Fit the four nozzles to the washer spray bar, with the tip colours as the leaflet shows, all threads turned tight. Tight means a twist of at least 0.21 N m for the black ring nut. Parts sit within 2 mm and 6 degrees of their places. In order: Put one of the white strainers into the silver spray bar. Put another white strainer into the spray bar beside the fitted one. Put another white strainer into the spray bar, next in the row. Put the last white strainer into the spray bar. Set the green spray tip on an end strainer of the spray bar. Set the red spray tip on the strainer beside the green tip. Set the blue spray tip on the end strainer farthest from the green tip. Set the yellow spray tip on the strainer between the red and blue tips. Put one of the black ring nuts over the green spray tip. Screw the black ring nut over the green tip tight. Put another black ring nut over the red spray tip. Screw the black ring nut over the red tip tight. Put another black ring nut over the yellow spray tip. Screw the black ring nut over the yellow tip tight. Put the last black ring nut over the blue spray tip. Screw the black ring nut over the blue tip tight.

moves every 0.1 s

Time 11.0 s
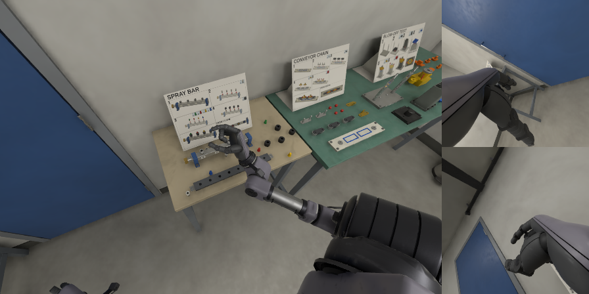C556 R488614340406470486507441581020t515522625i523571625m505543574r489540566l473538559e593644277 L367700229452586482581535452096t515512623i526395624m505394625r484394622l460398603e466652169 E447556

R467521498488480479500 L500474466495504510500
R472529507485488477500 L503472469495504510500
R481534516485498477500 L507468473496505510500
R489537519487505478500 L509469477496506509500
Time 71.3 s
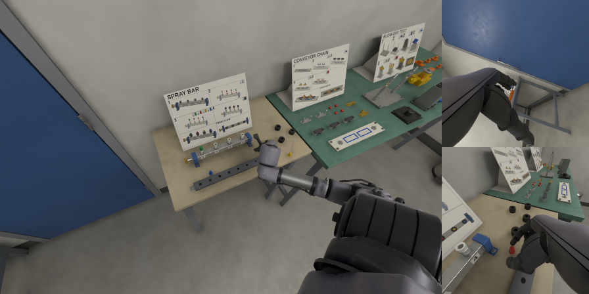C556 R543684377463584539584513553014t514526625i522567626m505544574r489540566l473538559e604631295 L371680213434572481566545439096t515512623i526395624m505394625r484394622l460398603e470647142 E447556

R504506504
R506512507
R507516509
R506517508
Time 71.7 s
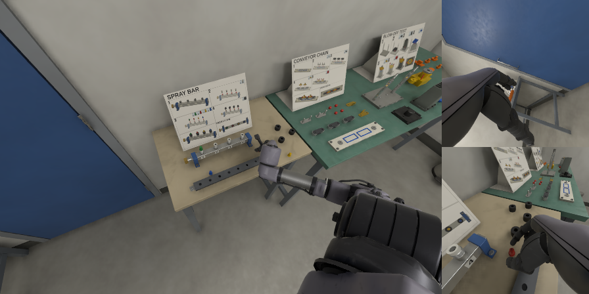C556 R546688380463584538584513553014t514526625i522567626m505544574r489540566l473538559e603632295 L371680213434572481566545439096t515512623i526395624m505394625r484394622l460398603e470647142 E447556

R504515506
R502511503
R501507501
R501504500
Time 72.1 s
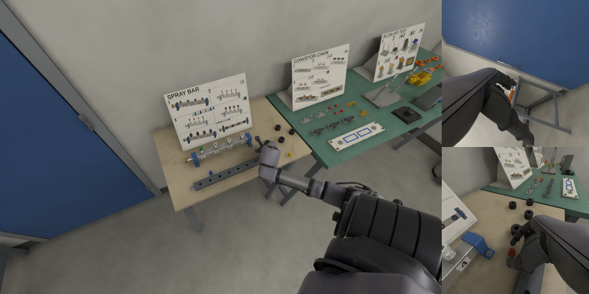C556 R547693381462584538584513553014t514526625i522567626m505544574r489540566l473538559e601634293 L371680213434572481566545439096t515512623i526395624m505394625r484394622l460398603e470647142 E447556

hold
R500500500
hold
Rt501503500i500497500
Rt500506500i499493500
hold
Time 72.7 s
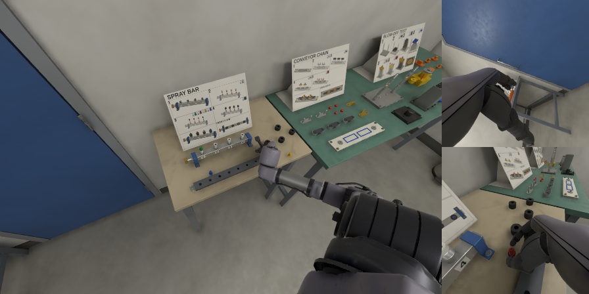C556 R547694381462584539584513553010t515529625i522564626m505544574r489540566l473538559e601634293 L371680213434572481566545439096t515512623i526395624m505394625r484394622l460398603e470647142 E447556

Rt500505500i499493500
Rt500505500i499493500
Rt500505500i499493500
Rt501501500i500496499
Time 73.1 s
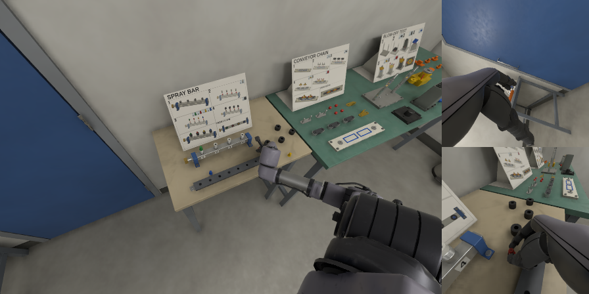C556 R547694381462584539584513553002t515533625i521557627m505544574r489540566l473538559e601634293 L371680213434572481566545439096t515512623i526395624m505394625r484394622l460398603e470647142 E447556

Rt501505498i499493497m500500499r500500499
Rt501510496i499489495m500500497r500500497l500500498
Rt501513496i499488495
R500499500t502513496m500500497r500500497l500500497
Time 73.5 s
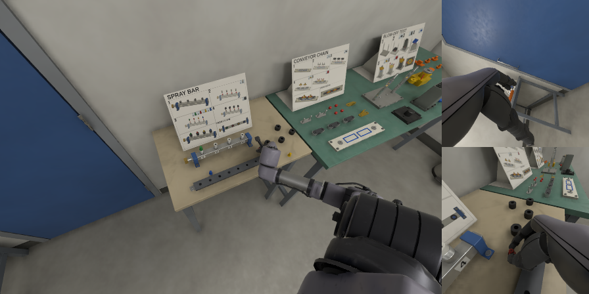C556 R547694381463584539584513553001t514534624i521555626m505544572r489540564l473538558e601634293 L371680213434572481566545439096t515512623i526395624m505394625r484394622l460398603e470647142 E447556

R500494500m500500497r500500497
R499487500m500500497l500500498
R496474500m500500497r500500497l500500498
R490464499500499499500
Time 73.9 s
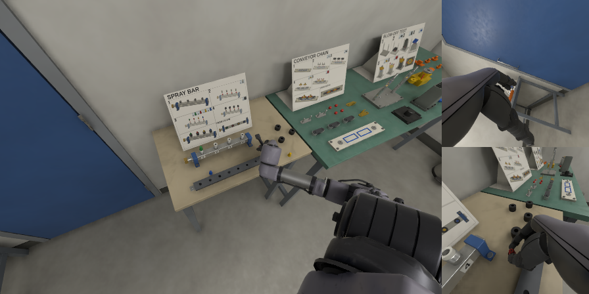C556 R546688381463584539584513553000t514534624i521555626m505544568r489540560l473538555e604631296 L371680213434572481566545439096t515512623i526395624m505394625r484394622l460398603e470647142 E447556

R479461497m500500497r500501497l500501498
R468466495500499500500
R457476493m500500497r500501498l500501498
R451486493500498500500
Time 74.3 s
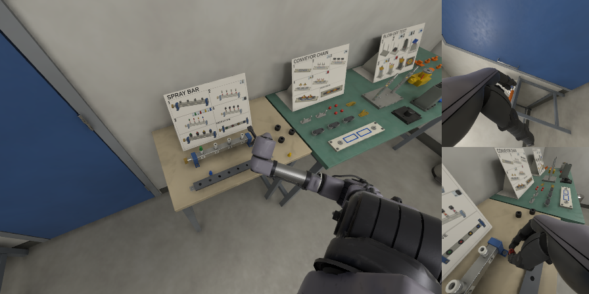C556 R534674379462584538583513554000t514534624i521555626m505544565r488541557l473539553e596635298 L371680213434572481566545439096t515512623i526395624m505394625r484394622l460398603e470647142 E447556

R447493492m500501498r500501498l500501498
R448496492500499500500
R449497492500499500500
R451498492
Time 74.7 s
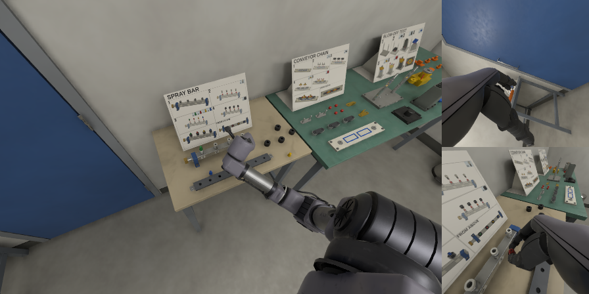C556 R514671376462585537582513556001t514534624i521555626m505545563r488542556l472539551e566650289 L371680213434572481566545439096t515512623i526395624m505394625r484394622l460398603e470647142 E447556

R459499493500499500500
R468499495
R480499497
R489499498
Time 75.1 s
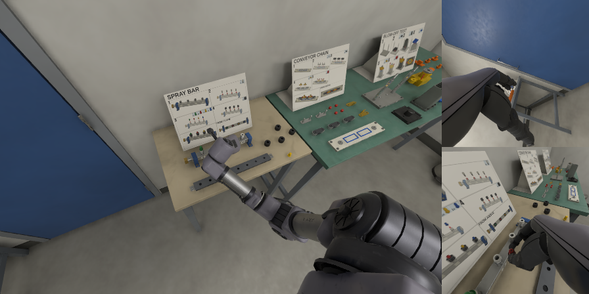C556 R498671373461585536581513557001t514534624i521555626m505545563r488542556l472539551e548652285 L371680213434572481566545439096t515512623i526395624m505394625r484394622l460398603e470647142 E447556

R495499499
R498500500
Rt504513496i499488495m500500499r500501500l500501500
R500500500
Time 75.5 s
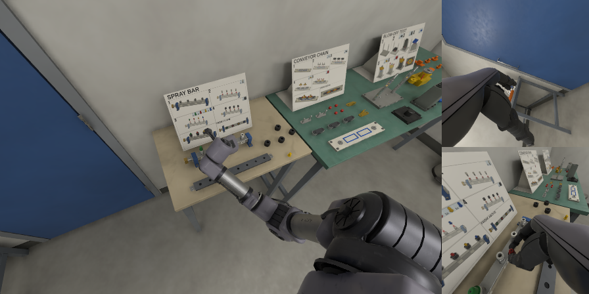C556 R496670373461585536581513557001t514534624i521555626m505545563r488542556l472540551e547652284 L371680213434572481566545439096t515512623i526395624m505394625r484394622l460398603e470647142 E447556

R500500500500499500500
hold
hold
R496500504499500502500
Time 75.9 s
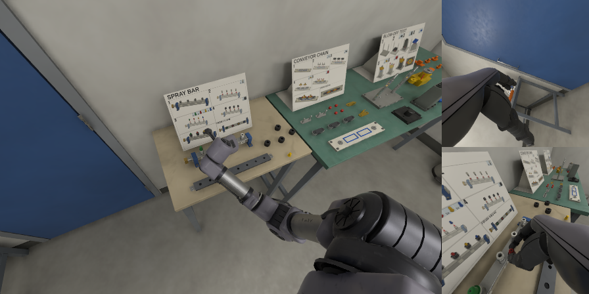C556 R496670373461585536581513557001t514534624i521555626m505545562r488543556l472540551e547652284 L371680213434572481566545439096t515512623i526395624m505394625r484394622l460398603e470647142 E447556

R492500509498500503500
R489501512498500503500
R489502513498500503500
R493503509
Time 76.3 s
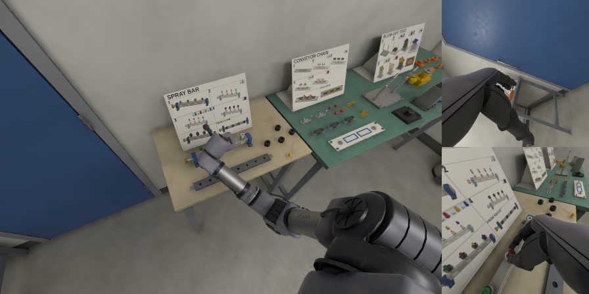C556 R491671378457584534580518557001t514534624i521555626m505545562r488543556l472540551e544650289 L371680213434572481566545439096t515512623i526395624m505394625r484394622l460398603e470647142 E447556

R496503505
R498505501
R499505500
R500506500
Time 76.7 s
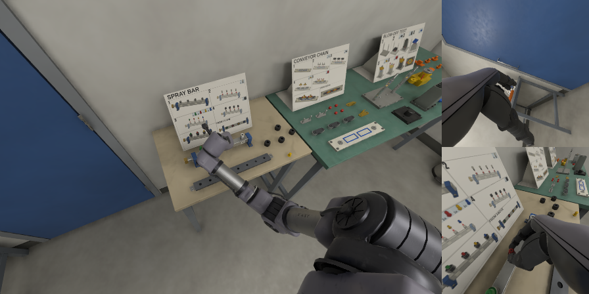C556 R490673379457584533580519557001t514534624i521555626m505545562r488543556l472540551e543650289 L371680213434572481566545439096t515512623i526395624m505394625r484394622l460398603e470647142 E447556

R501506500
R501504500
R500503500
hold
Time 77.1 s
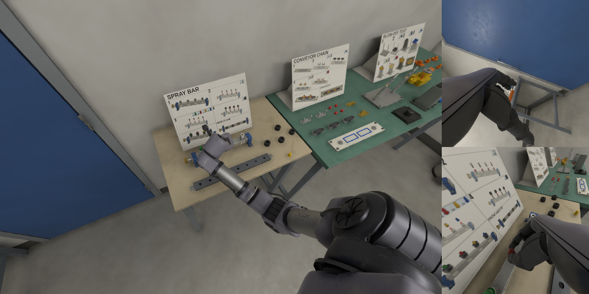C556 R490675379457584533580518557001t514534624i521555626m505545562r488543556l472540551e544650289 L371680213434572481566545439096t515512623i526395624m505394625r484394622l460398603e470647142 E447556

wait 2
Rt503511497i499489496
Rt501505499i499495499
Rt500499500i500501500
hold
Rt500499500
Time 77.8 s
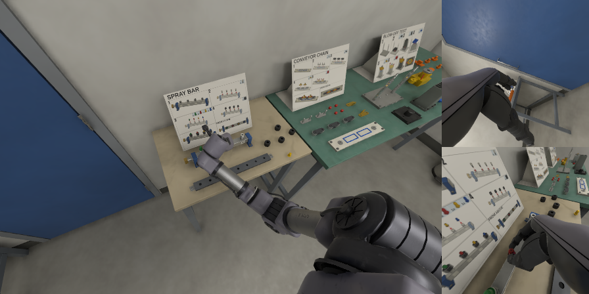C556 R490675379457584533580518557003t514532624i521557626m505545562r488543556l472540551e544650289 L371680213434572481566545439096t515512623i526395624m505394625r484394622l460398603e470647142 E447556

Ri500501500
Rt500498500i500502500
Rt500495500i500506500m500500502r500499502l500499501
Ri501506500m500499506r500499505l500499504
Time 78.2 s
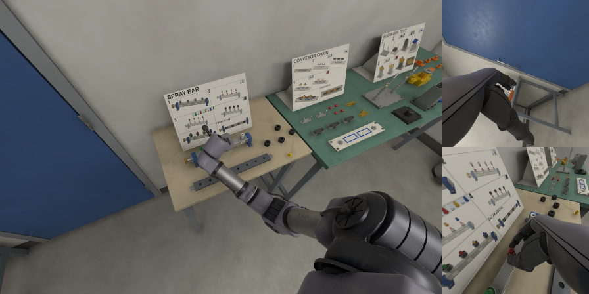C556 R490675379457584533580519557006t514530624i521559626m505545563r488543556l472540551e544650289 L371680213434572481566545439096t515512623i526395624m505394625r484394622l460398603e470647142 E447556

Rt501498500m500499509r500499505l501498506
Rt501501500i500501500m500499507r500499505l501498506
Rm500500506r500499505
Rr500499504l500499502
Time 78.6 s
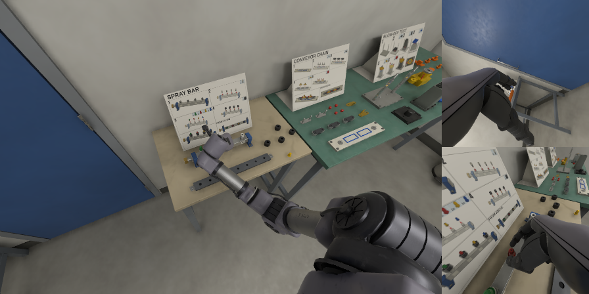C556 R490675379457584533580519557009t515529624i522563626m505543572r489541562l473538558e544650289 L371680213434572481566545439096t515512623i526395624m505394625r484394622l460398603e470647142 E447556

Rt500501500r500499503l500500501
Rr500499502l500500501
hold
R500496500t500497500i500504500
R500490499t500496500
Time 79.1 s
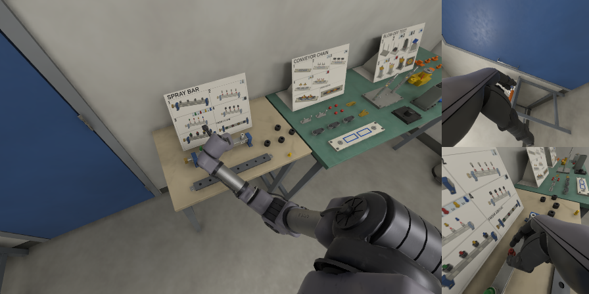C556 R490674379457584533580519557009t515529624i522563626m505544574r489540566l473537559e543650289 L371680213434572481566545439096t515512623i526395624m505394625r484394622l460398603e470647142 E447556

R500484496500498501500
R499479491500494501500
R498484483501489500500
R497493476502485500500
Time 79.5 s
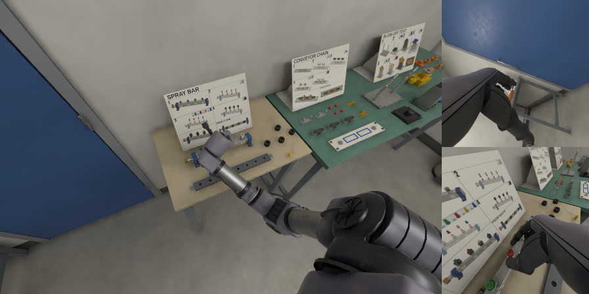C555 R499665371454583531575519563014t515526624i522567626m505544574r489540566l473537559e554649283 L379678210434573482565545439096t515512623i526395624m505394625r484394622l460398603e478645138 E447556

R497502472502482501500
R497508472501482501500
R497512473501482501500
R496513475502482502500
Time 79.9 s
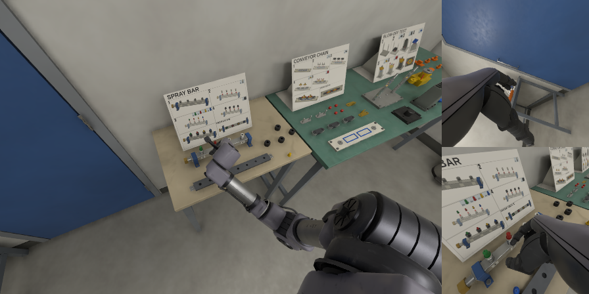C556 R488669363446582519556518581014t515526624i522567626m505544574r489540566l473537559e553654277 L371680213434573481566545439096t515512623i526395624m505394625r484394622l460398603e470647142 E447556

R497515475502482502500
R497517476502482501500
R497517478502483501500
R498517480501484502500
